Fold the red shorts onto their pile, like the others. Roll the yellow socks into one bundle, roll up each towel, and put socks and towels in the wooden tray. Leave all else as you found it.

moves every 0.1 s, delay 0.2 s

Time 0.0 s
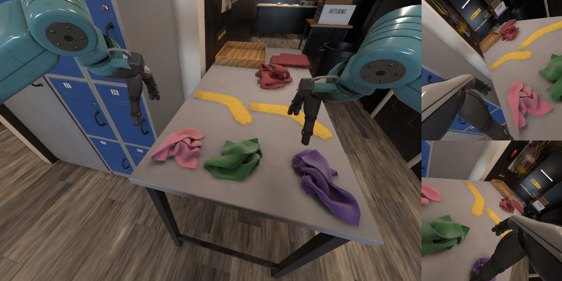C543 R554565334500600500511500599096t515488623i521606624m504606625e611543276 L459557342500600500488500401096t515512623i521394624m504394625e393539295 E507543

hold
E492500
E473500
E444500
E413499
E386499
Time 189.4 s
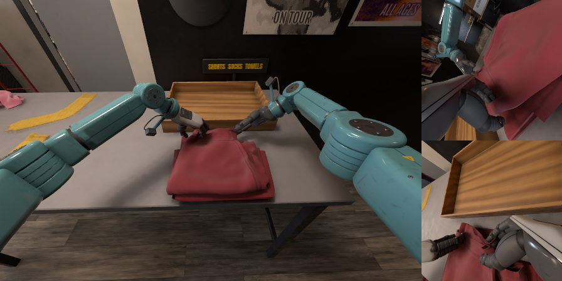C543 R522595367417527452489577563028t516525625i521568625m504568625e564553303 L483602368498594534400500495040t515481624i521426626m504426625e417564297 E500543

Ri499500500
Lt500494500i500506500m500505500
hold
Rm499500500 Li500506500m500505500
Lt500495500i500507500m500505500
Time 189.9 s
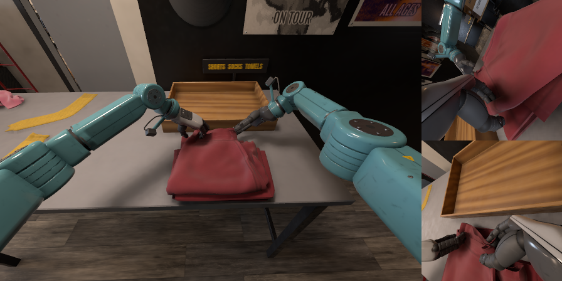C543 R522595367417527452489577563028t516525625i521568625m504568625e564553303 L483602368499594534400500496038t515480624i521427626m504426625e417564297 E500543

Lt500496500i500507500m500505500
Lt500496500i500508499m500505500
Rm501501501 Lt500496500i500509499m500505500
Ri500500501 Lt500496500i500508499m500505500
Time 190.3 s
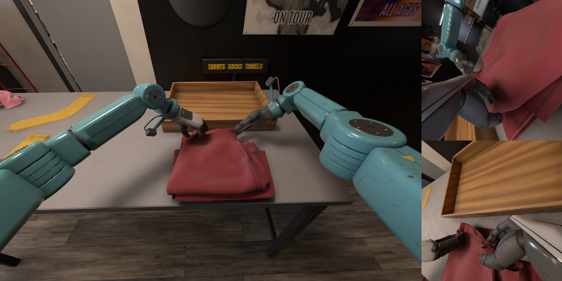C543 R522595367417527452488577563028t516525625i521568625m503568625e564553303 L483602368499594534400500496025t515473624i521433626m504433625e417564297 E500543

Lt500496500m500505500
Ri501500500m501500500 Lt500495500i500506500m500505500
Lt500495500i500506500m500506500
Rm500499499 Lt500495500i500507500m500506500
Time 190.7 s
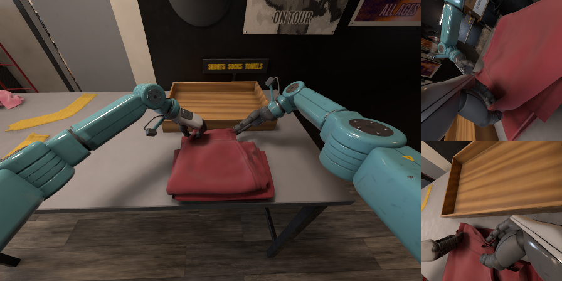C543 R522595367417527452488577563029t516525625i521569626m504569626e564553303 L483602368499594534400500496013t515468625i521441626m504440626e417564297 E500543

Lt500495500i500508499m500506500
Lt500494500i500509498m500506499
Ri499500500 Lt500493499i500505498m500507499
Lt500497499m500507499
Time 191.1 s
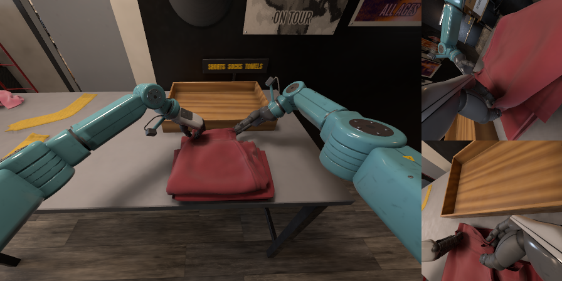C543 R522595367417527452489577563028t516525625i522569626m504568625e564553303 L483602368499594534400500496004t515464625i521445627m504445626e417564297 E500543

Lt500489497i500508498m500504498
Lt502477492i499516494m501507495
Lt503466485i497523490m501511493
Lt504463482i496525488m501513492
